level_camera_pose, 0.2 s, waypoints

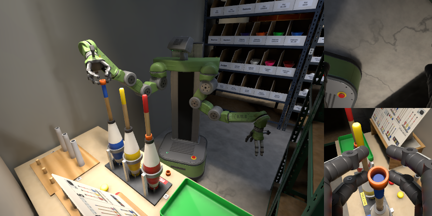R -282 202 719, 46 44 -77, -86 0 -52, 20, tips 18 -18 147, 18 18 147, -18 19 147, -18 -19 147. L 635 827 932, 0 100 0, 1 0 -100, 126, tips 18 74 147, 18 -74 147, -18 -74 147, -18 74 147. Base. Camera 1341, -2 45 89, 100 5 0
R429550430546544423414500448020t500500500i500500500m500500500r500500500 L659707483500600500501500400126t500500500i500500500m500500500r500500500 B500500500

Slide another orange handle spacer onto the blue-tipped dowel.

R429557430547544423415500448020t500501500i500499500m500485494r500516494
